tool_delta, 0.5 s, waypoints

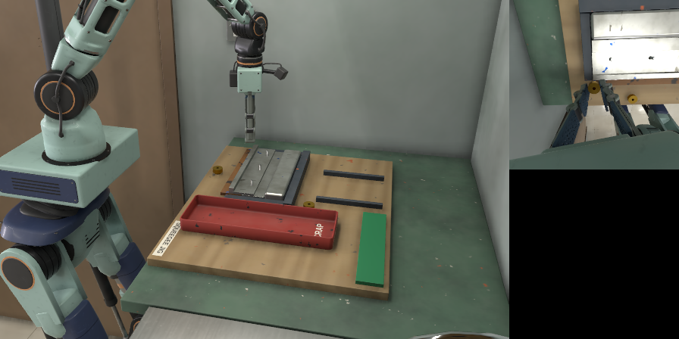R -12 550 1339, 0 100 1, 0 1 -100, 25. Base. Camera 644, 0 44 90, 100 0 0

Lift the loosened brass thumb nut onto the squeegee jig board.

R470468533500499566491 B499500500
